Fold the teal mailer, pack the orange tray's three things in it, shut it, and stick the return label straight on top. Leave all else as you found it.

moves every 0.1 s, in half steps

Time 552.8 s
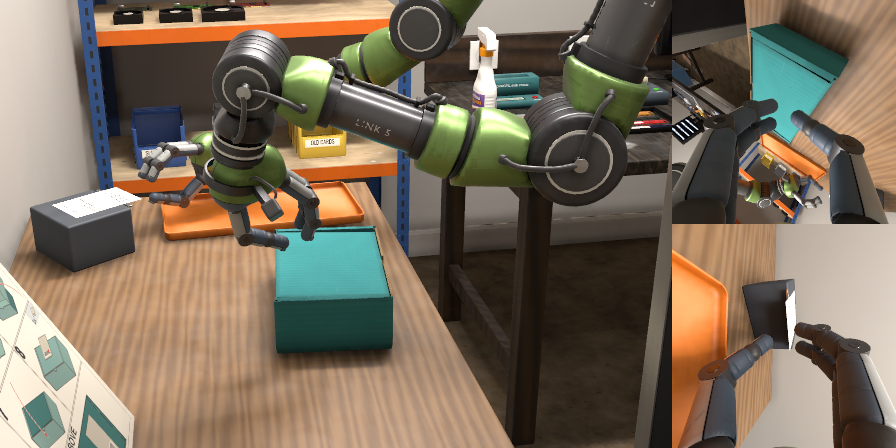C523 R423635608428517433487401489024t500479645i512520647m488520647e534572613 L484616511539581544416551482014t500516645i512485647m488485647e561582486

R459500467
R456500461
R459498460
R467498465
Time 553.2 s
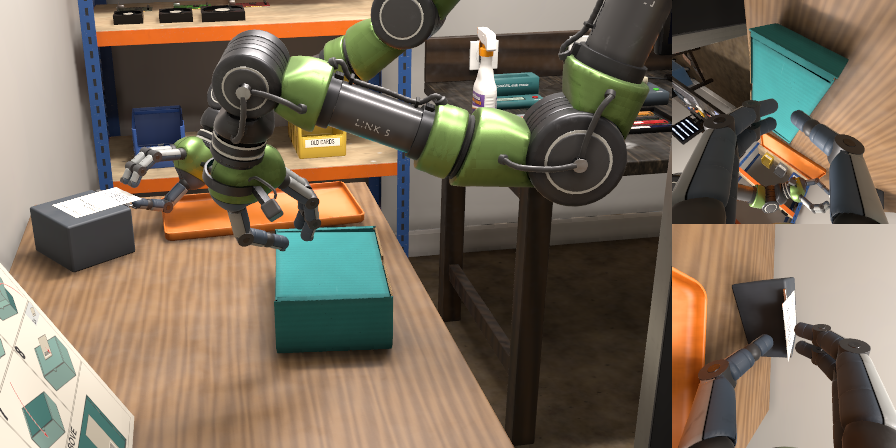C523 R416636602428518433487402488024t500479645i512520647m488520647e527567613 L484616511539581544416551482014t500516645i512485647m488485647e561582486

R479496477
hold
hold
hold
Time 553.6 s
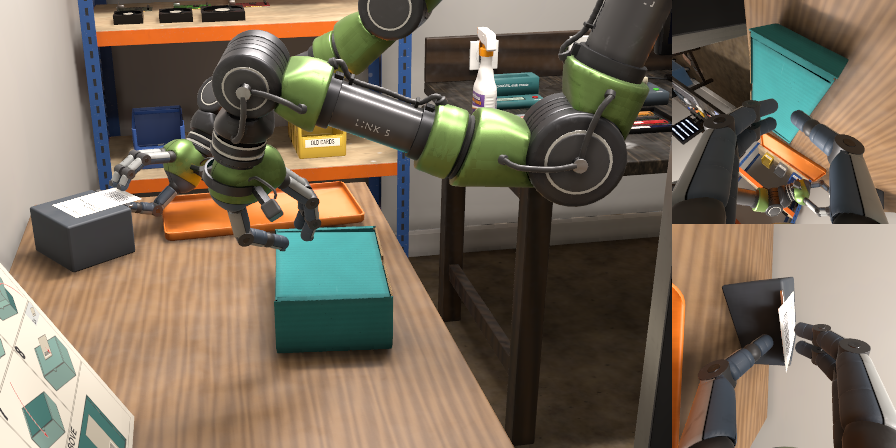C523 R413636600428518433487402488024t500479645i512520647m488520647e523564613 L484616511539581544416551482014t500516645i512485647m488485647e561582486

hold
Rt500504500i500496500m500495500
Rt500505500i500495500m500494500
Rt500505500
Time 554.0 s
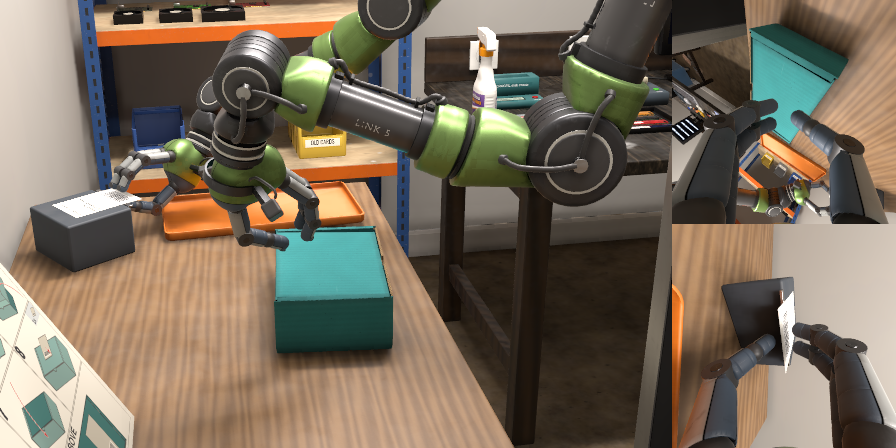C523 R413636600428518433487402488017t500482645i512517647m488516647e522564613 L484616511539581544416551482014t500516645i512485647m488485647e561582486

Rt500505500i500495500m500494500
Rt500505500i500495500m500494500
Rt500505500i500495500m500494500
Rt500505500i500495500m500494500
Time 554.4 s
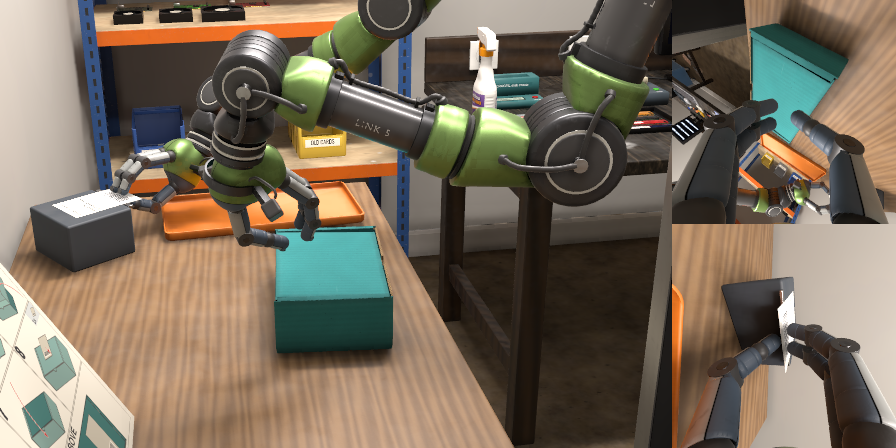C523 R413636600428518433487402488005t500488645i512511647m488510647e522564613 L484616511539581544416551482014t500516645i512485647m488485647e561582486

Rt500505500i500495500m500494500
Rt500505500i500495500
Rt500505500i500495500m500499499
R504498498t500503499i500498499m500496498
Rt500506496i500495497m500492496
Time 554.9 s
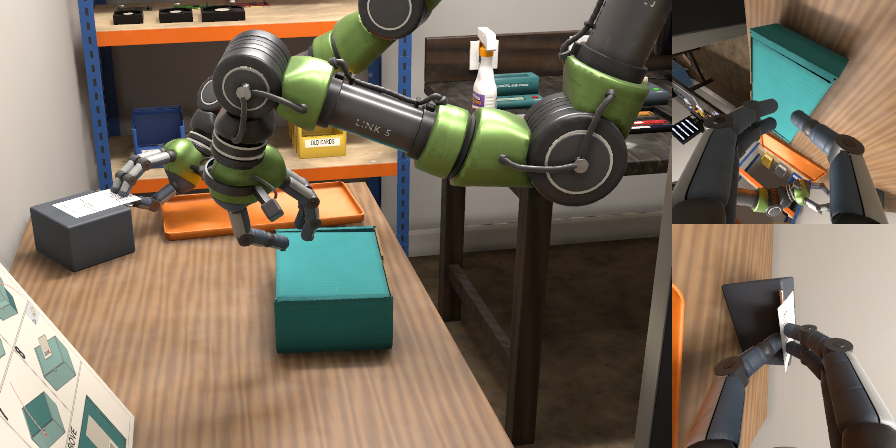C523 R413636600428518433487402488000t500492646i512508647m488508648e523564613 L484616511539581544416551482014t500516645i512485647m488485647e561582486

Rt500510494i500492495m500489495
hold
Ri500493497
Rm500490496
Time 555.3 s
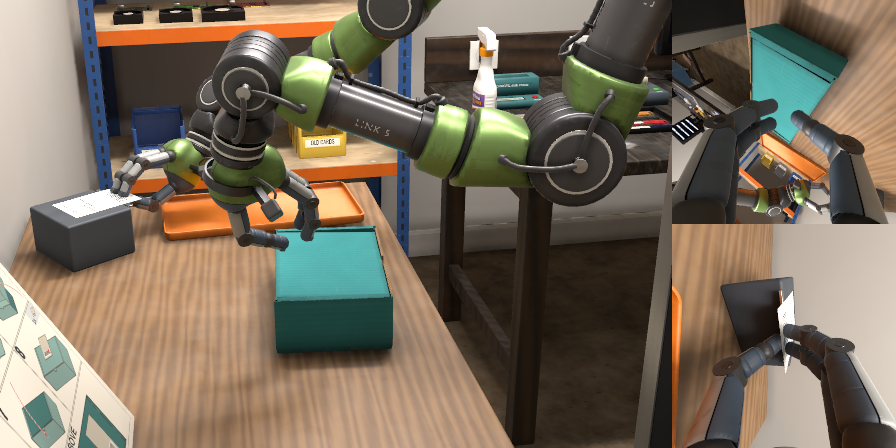C523 R413635600428518433487402488000t500493645i512507646m488507647e522564613 L484616511539581544416551482014t500516645i512485647m488485647e561582486

hold
R506494499t500509496
R506480499499500502500
R506462499497500505500
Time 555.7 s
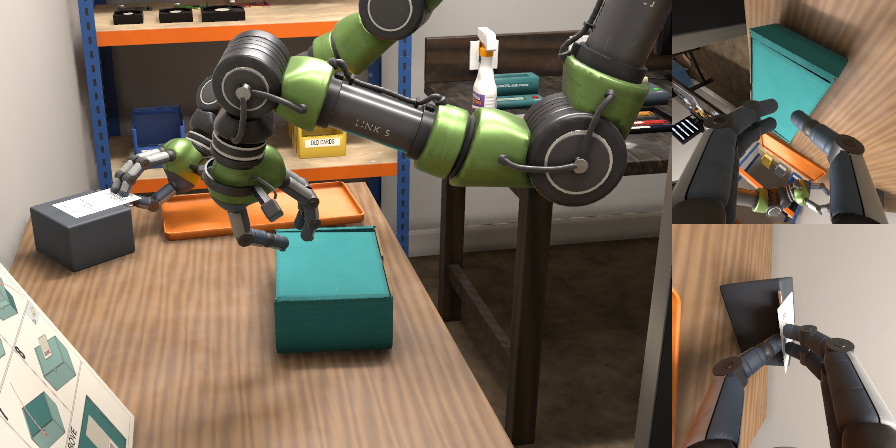C523 R413635600428517433487402488000t500493644i512507646m488506647e523565613 L484616511539581544416551482014t500516645i512485647m488485647e561582486

R506438499492500509500
R509420496489502514500
R528416482486506515500
R554426463489512514500
